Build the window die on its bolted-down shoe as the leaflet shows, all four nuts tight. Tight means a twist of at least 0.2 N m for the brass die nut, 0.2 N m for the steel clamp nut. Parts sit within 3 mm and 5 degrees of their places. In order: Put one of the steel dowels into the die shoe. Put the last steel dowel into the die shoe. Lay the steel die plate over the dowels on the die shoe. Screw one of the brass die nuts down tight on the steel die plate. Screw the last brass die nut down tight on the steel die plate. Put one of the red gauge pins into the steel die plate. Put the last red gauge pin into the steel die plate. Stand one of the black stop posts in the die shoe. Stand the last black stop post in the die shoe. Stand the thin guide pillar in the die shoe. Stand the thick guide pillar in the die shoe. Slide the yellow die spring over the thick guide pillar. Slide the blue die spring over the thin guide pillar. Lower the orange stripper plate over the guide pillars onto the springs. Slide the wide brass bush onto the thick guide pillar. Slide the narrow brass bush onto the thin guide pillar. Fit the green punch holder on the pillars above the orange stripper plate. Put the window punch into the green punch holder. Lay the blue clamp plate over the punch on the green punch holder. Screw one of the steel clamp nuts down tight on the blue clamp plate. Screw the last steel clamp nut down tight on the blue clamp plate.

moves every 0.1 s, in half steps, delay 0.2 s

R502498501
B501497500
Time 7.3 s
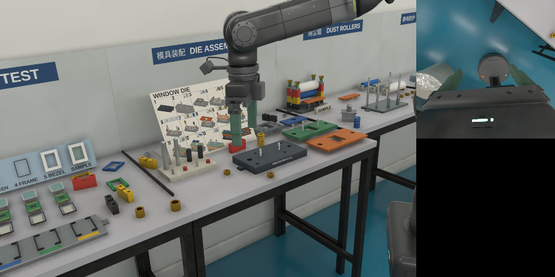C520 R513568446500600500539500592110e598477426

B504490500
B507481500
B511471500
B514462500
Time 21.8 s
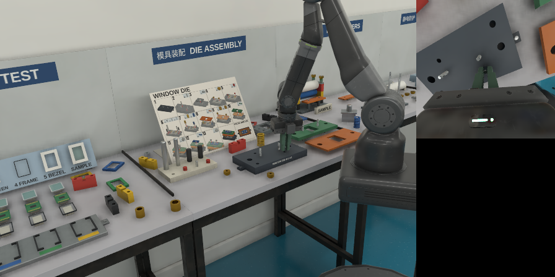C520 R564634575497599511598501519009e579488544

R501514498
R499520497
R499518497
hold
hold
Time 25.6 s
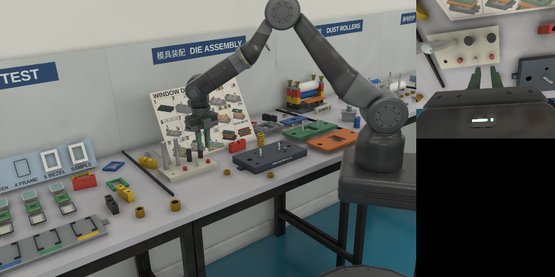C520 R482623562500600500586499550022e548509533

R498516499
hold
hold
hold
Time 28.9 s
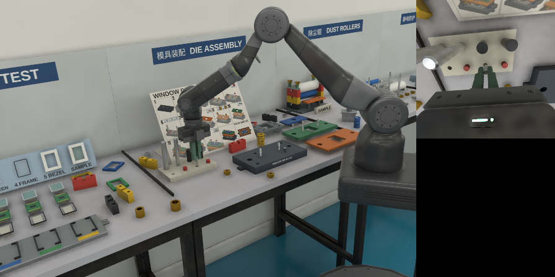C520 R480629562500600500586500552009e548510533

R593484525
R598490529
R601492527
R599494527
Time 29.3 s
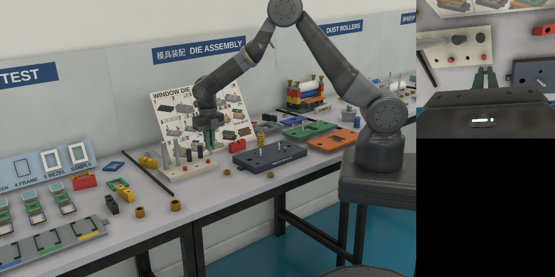C520 R497622567499600500586501552009e559499536

R595498525
R589500525
R583504523
R577512521
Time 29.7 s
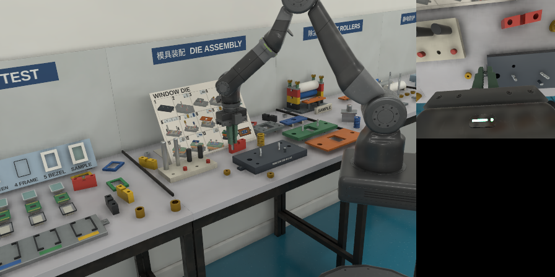C520 R518622573499600500586501552009e570492539

R568520518
R543524511
R522524504
R508514501
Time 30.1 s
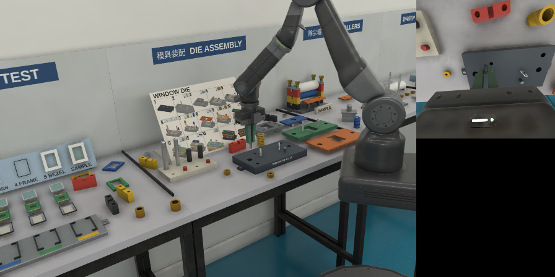C520 R534625577499600500586501552009e574491542

hold
hold
hold
hold
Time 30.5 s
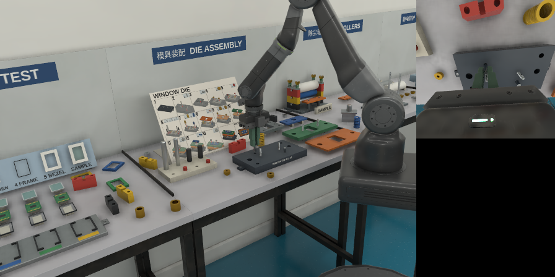C520 R535628578500600500586500552009e573492543

R503506499
R503512499
R501514498
R501512498
hold
R503502499
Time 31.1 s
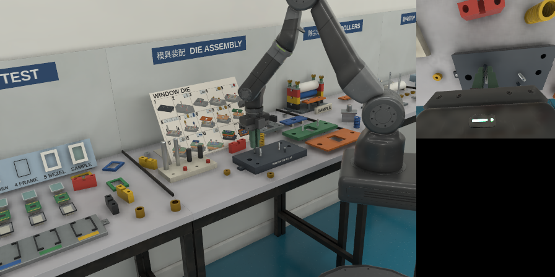C520 R535630578500600500586500552009e571493544

R503502499
hold
R503504499
R503510499
R503516499
R503520499
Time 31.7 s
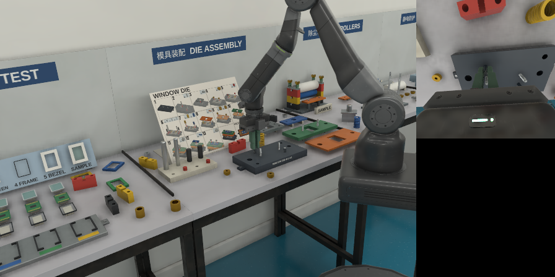C520 R535631578500600500586500552009e570494544

R503522499
hold
hold
hold
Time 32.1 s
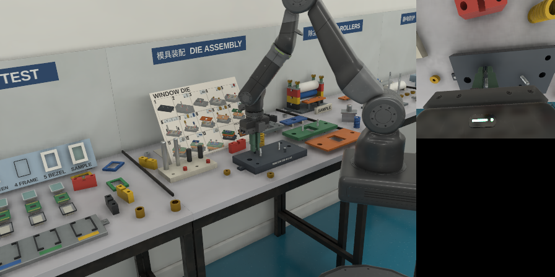C520 R535634578500600500586500552009e568495545

R503514499
R503518499
R503516499
hold
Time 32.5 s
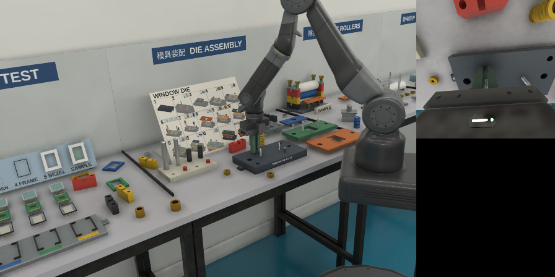C520 R535635578499600500586500552009e568496545

hold
R503504499
R503496499
hold
hold
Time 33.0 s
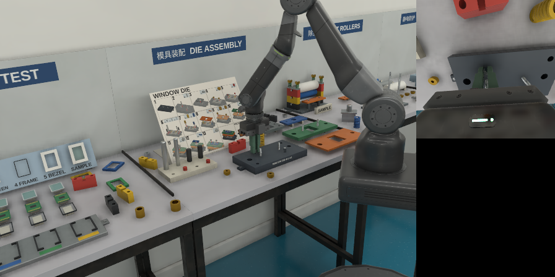C520 R535635578500600500586500552009e568496545

R503494499500500500513
hold
hold
hold
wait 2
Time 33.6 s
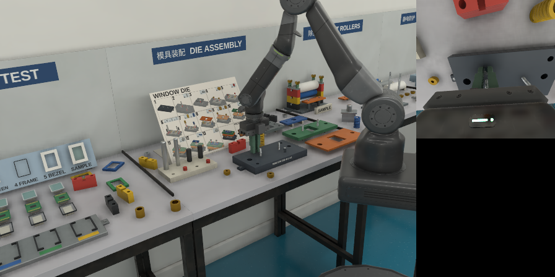C520 R535634578500600500586500552022e568495545

hold
hold
hold
R501454503500498500500
R504408508500494500507
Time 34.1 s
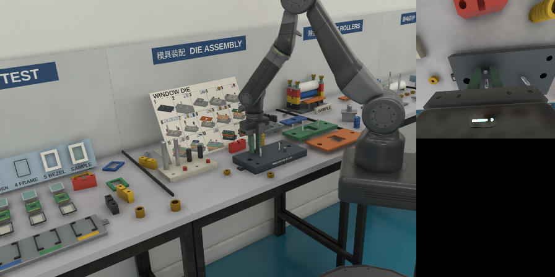C520 R535634578500600500586500552022e568495545

R512396521500486500500
R516414540500476500515
R517442553500468500500
R519468560500464500509
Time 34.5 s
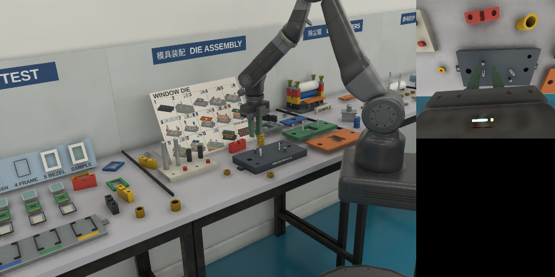C520 R537615583499600500579501561037e582486541

R520490562500464500500
R521502561503462499508
R521508561503462499500
R521512561500464500508
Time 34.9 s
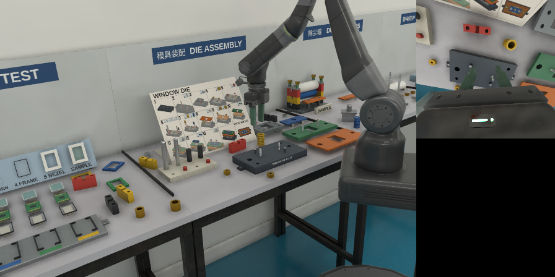C520 R541611596500600500559500580054e585487547

R521514561500464500500
R521514561502462501508
R522514559502462501500
R521512561500462500508
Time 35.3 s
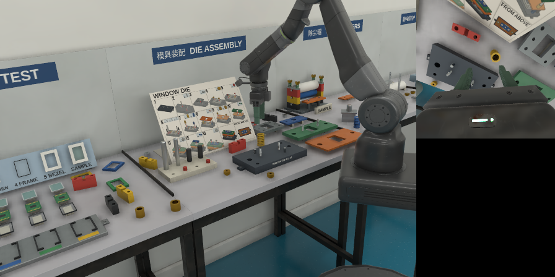C520 R545614610499600500534501594070e584490556

R521512561500462500500
R522514559502464501508
R522512559503464499500
R521512561503462499508
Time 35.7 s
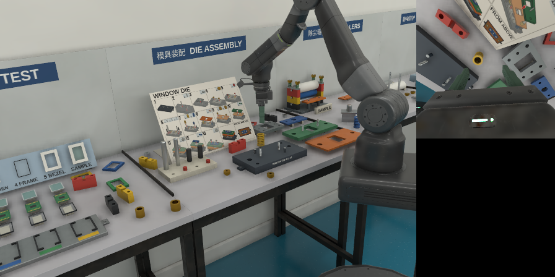C520 R550617624499600499506501600086e583495565

R521514561502462501500
R522516559500462500508
R522518559500464500500
R519522560502464501507
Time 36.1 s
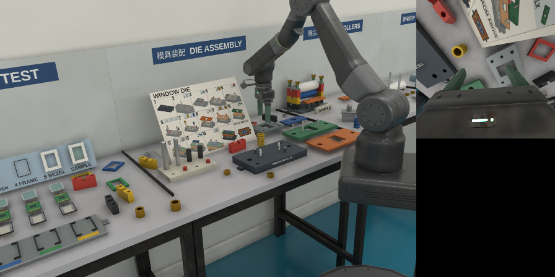C520 R554621637500600499477501597101e583500574

R520528558502464501500
R518536551500466500500
R513536534500478500500
R505528515502490501500
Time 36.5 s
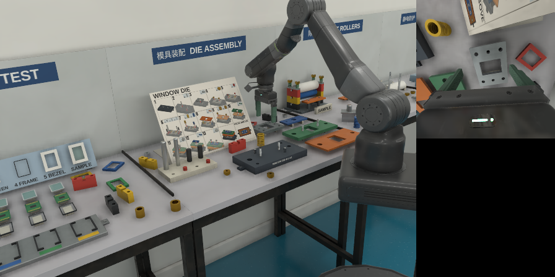C520 R558627651500600499452501588108e583509585

R503514503
hold
hold
hold
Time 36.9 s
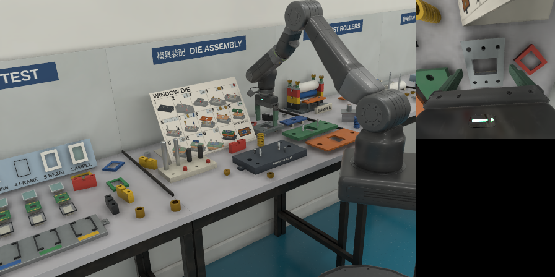C520 R559632653499600500448500585108e583511587

hold
hold
R499498496
hold
R499498496
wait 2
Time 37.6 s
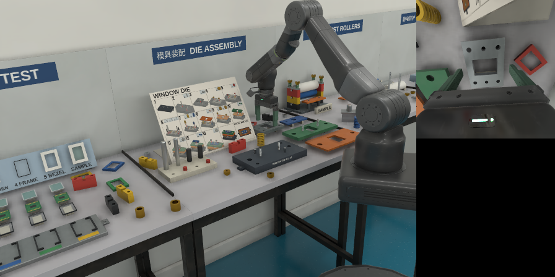C520 R559632652499600500448500586108e582511587

hold
R501512496
R501528496
R501532496
R501526496
R501514496
